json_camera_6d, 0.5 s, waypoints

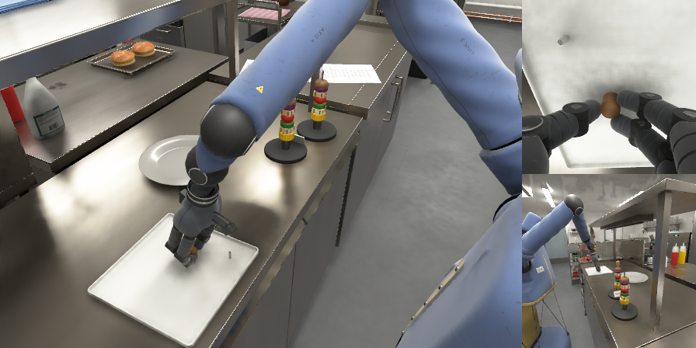R -151 164 872, -22 69 69, -59 47 -66, 13, tips 0 -20 177, 15 18 177, -15 13 178. Base. Camera 1552, 1 -81 -59
{"arm": {"position": [-0.151, 0.164, 0.872], "rotation": [0.780, 0.550, -0.300, -0.587, 0.474, -0.656], "gripper": 0.013, "thumb": [0.000, -0.020, 0.177], "index": [0.015, 0.018, 0.177], "middle": [-0.015, 0.013, 0.178]}, "base": [0.000, 0.000, 0.000]}

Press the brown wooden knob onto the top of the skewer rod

{"arm": {"position": [-0.146, 0.135, 0.860], "rotation": [0.780, 0.550, -0.300, -0.587, 0.474, -0.656], "gripper": 0.000, "thumb": [0.000, -0.013, 0.175], "index": [0.015, 0.013, 0.176], "middle": [-0.015, 0.009, 0.177]}, "base": [0.000, 0.000, 0.000]}
